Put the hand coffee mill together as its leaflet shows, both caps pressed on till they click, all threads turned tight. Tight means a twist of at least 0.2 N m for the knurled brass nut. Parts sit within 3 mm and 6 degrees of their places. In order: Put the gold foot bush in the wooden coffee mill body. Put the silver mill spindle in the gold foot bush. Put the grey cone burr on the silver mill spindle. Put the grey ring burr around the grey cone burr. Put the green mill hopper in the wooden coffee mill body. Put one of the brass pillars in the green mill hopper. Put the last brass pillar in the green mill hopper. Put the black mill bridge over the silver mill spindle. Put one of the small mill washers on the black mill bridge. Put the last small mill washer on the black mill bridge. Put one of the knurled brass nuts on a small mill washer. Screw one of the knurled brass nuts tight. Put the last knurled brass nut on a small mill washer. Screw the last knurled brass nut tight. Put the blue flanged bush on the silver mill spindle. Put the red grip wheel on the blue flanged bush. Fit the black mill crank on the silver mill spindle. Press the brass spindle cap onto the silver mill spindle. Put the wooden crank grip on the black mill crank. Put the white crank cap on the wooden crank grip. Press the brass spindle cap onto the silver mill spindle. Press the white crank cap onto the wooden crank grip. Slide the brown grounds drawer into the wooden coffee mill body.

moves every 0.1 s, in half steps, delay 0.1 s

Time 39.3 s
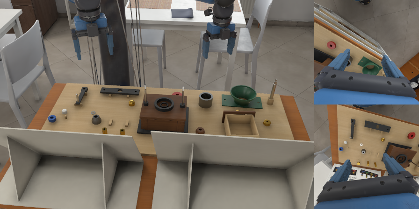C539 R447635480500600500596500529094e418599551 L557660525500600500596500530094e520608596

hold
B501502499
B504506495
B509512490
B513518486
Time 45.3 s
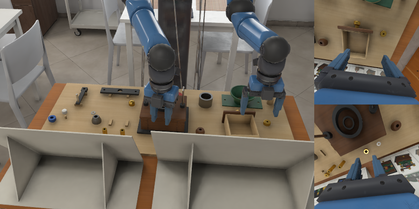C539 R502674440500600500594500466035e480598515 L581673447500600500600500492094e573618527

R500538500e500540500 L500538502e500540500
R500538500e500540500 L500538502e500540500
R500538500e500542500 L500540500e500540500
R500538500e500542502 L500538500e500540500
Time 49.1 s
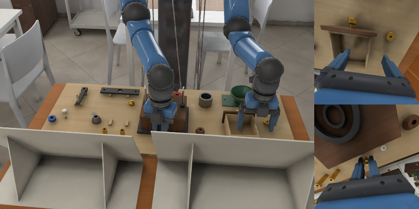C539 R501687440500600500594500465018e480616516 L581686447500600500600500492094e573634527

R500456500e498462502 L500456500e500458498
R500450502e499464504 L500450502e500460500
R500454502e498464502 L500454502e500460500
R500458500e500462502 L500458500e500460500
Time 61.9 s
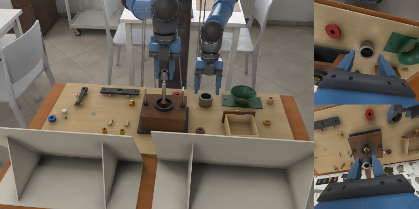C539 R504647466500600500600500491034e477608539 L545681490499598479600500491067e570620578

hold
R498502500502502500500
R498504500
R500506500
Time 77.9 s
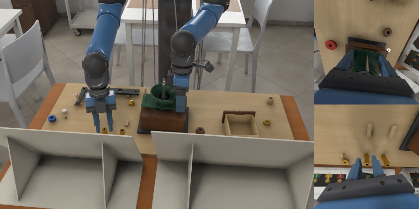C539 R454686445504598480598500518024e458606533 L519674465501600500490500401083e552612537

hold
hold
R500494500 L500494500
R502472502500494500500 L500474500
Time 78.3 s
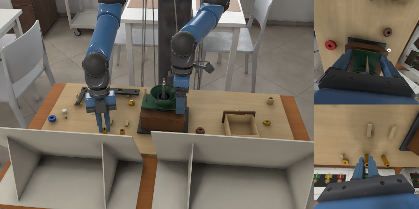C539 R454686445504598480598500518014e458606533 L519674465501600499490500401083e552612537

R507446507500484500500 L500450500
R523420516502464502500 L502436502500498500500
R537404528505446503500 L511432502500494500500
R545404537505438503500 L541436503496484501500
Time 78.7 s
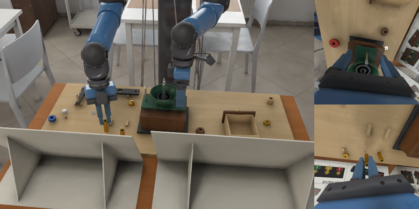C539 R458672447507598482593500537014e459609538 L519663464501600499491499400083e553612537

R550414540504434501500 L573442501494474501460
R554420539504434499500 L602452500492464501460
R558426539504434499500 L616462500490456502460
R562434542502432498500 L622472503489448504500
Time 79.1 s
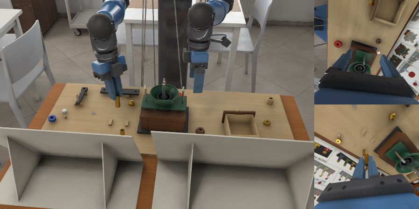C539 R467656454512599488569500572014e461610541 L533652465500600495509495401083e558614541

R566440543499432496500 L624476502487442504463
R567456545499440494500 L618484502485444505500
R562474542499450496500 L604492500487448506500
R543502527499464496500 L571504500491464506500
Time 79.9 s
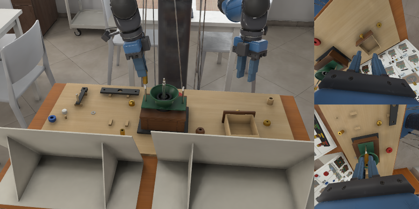C539 R487645468521598498509500600014e466612545 L570648465500598480564485425033e569618552

hold
hold
hold
hold
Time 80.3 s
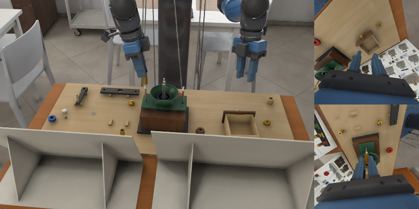C539 R487645468521598498510500600014e466612544 L570648465500598480564484424033e569618552

R500500500
hold
hold
R500502502
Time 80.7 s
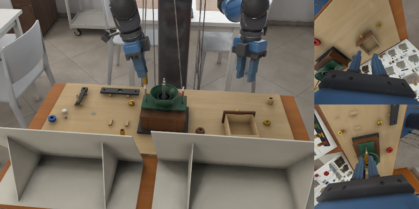C539 R487645467521598498510500600014e466612545 L570648465500598480564484424033e569618552

R498506502500500502500
R498508502
R500508502
R500510500
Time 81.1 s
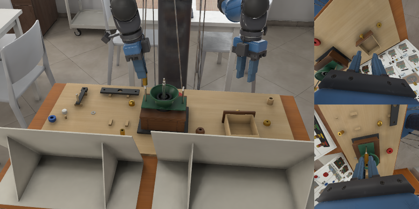C539 R487647468520598498510500600014e466612545 L570648465500598480564484424033e569618552

R500510500
hold
hold
R500520500
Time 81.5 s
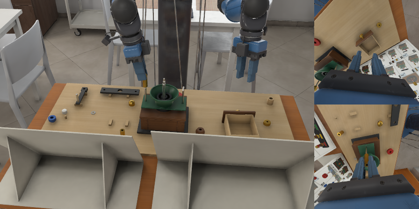C539 R487648468520598498510500600014e466613545 L570648465500598480564484424033e569618552

R500542502
R500550502 L500500500
R500550500
R500546500
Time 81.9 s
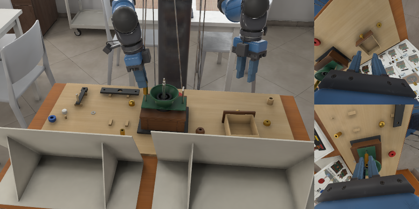C539 R487659468520598498509500600014e466613547 L570648465500598480564484424033e569618552

R500540502500500500514
R500524502
hold
hold
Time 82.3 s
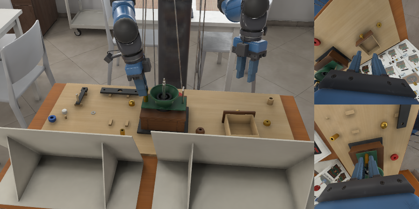C539 R487664468520598498509500600024e465614548 L570648465500598480564484424033e569618552

R500496500
R498478500500504500500
R492462501500510500500
R470466501500526502500
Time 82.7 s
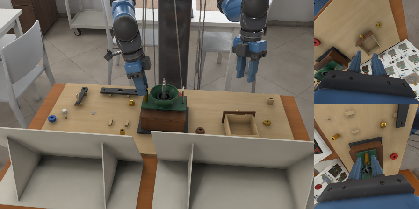C539 R486660468520598497513500599028e465614548 L570648465500598480564484424033e569618552

R449480499503542504500
R440498484503556504500
R441512464501566504503
R452522446501568504500
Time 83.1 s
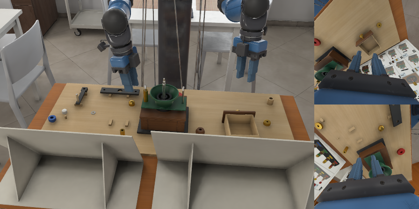C539 R476659466516598492546499589028e463614549 L570648465500598480564484424033e569618552

R468526435500568502500
R483532428498568500500
R493538426496568501500
R500548431496564499500
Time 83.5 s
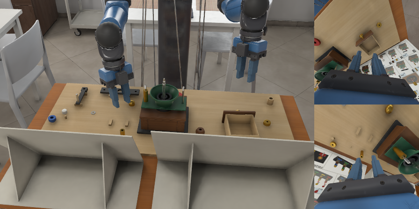C539 R469667449508599485588500548031e462609538 L570648465500598480564484424033e569618552

R504558440493558497500
R504558463494540499500
R503548485496522501500
R503528495
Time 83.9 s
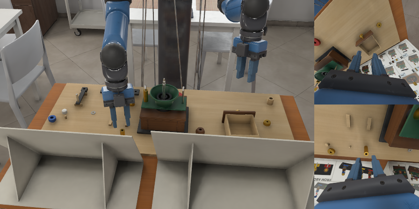C539 R470678440504598481598500520031e464604531 L570648465500598480564484424033e569618552

hold
hold
hold
R500516502500500498500
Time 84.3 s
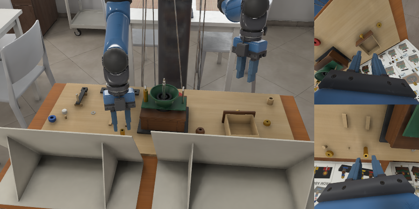C539 R470680440503598480598500518031e464604529 L570648465500598480564484424033e569618552

R498530502
R498528502
R500520500500500500469
hold
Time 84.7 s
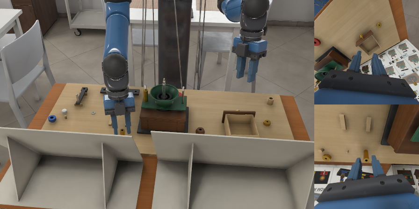C539 R470685440504598480598500517031e464603528 L570648465500598480564484424033e569618552

R500502502
R500500502
hold
hold
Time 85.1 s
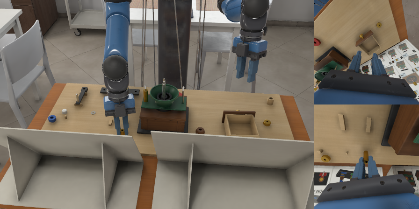C539 R470686440504598480598500517014e464602528 L570648465500598480564484424033e569618552

R500496500
R502476500500496500500
R508452501500490500500
R526428508502476502500
R545412512503460504500
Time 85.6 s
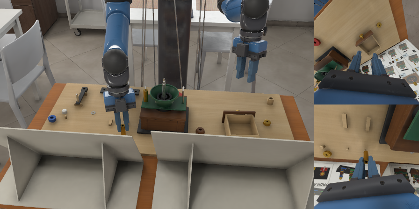C539 R471679440505598480597500523014e464604530 L570648465500598480564484424033e569618552

R562410516505450503500
R573414520504444501500
R578422525504440499500
R582428528504438499500
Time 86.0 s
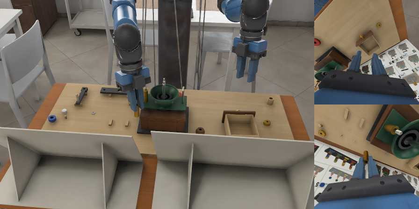C539 R487658445511598486578500563014e469605532 L570648465500598480564484424033e569618552

R585432532502438500500
R588438539500438498500
R592448547499440496500
R595460552499444496500
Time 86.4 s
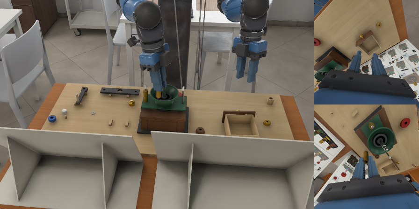C539 R504646452516598492546500589014e473605533 L570648465500598480564484424033e569618552

R584478552499450496500
R570496551499460496500
R543514535499474496500
R519524517500486498500
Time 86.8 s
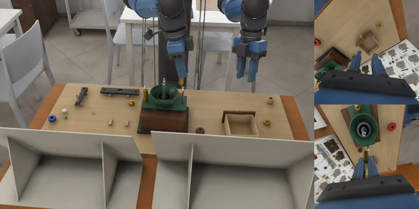C539 R521642463520598497514500599014e479606536 L570648465500598480564484424033e569618552

R505516505
R500504500
hold
R500500500500500500500
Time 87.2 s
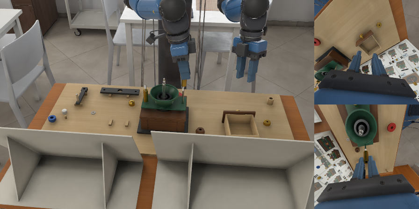C539 R522645465521598498510500600014e480607538 L570648465500598480564484424033e569618552

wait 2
R498502498
R498506498
R498508500
R498510500
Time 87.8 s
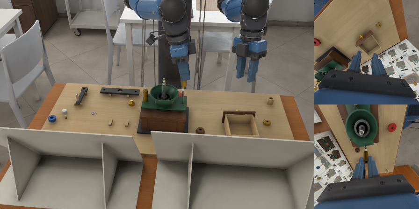C539 R522646464521598498510500600014e480607538 L570648465500598480564484424033e569618552

R500508500
hold
hold
hold
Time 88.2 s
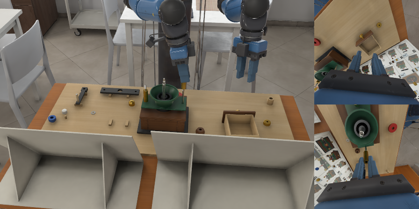C539 R522648464521598498510500600014e479607538 L570648465500598480564484424033e569618552

R500520500
R500542502
R498552502
R498552502
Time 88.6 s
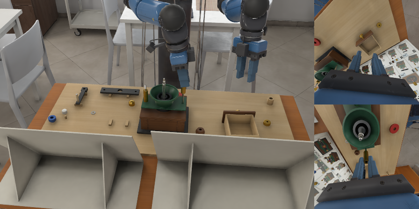C539 R522654464521598498510500600014e479607538 L570648465500598480564484424033e569618552

R500548500
R500540500500500500514
R500522500
hold
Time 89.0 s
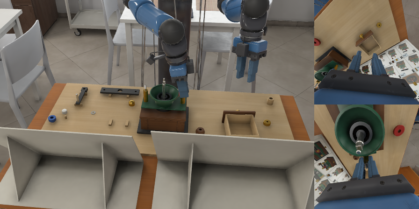C539 R522664464521598499509499600014e479608539 L570648465500598480564484424033e569618552

hold
hold
hold
R500496502
R498474502500506500500
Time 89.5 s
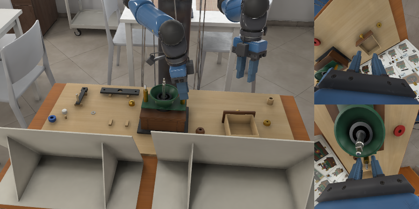C539 R522664464521598498510500600028e479608539 L570648465500598480564484424033e569618552

R496450501502514500500
R484434499506532501500
R469430499513552502500
R455440500515562503500
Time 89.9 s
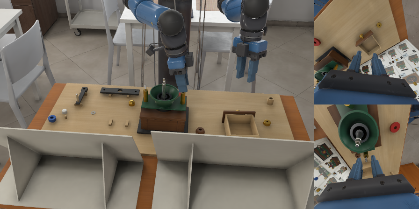C539 R520655464520598498522498597028e478608539 L570648465500598480564484424033e569618552

R443456502513564504500
R434472506513564504500
R433482510513566504500
R433494514511566504500
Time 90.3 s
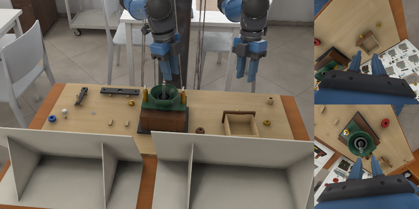C539 R508644465517598498565490575028e475609539 L570648465500598480564484424033e569618552

R436502517511564504519
R439508521511564504500
R441514523511566504500
R442518527509566505500
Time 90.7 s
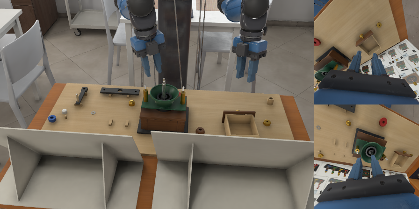C539 R494644468514599498594488533028e470611544 L570648465500598480564484424033e569618552

R444522530509566505500
R447526534509566503500
R451530535507564503500
R454532539507564505500
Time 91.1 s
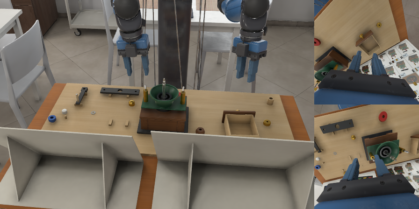C539 R481649475511599499598489482047e465615551 L570648465500598480564484424033e569618552

R457536542507566505500
R459540544505566505500
R462542547505566505500
R464546551503566506500
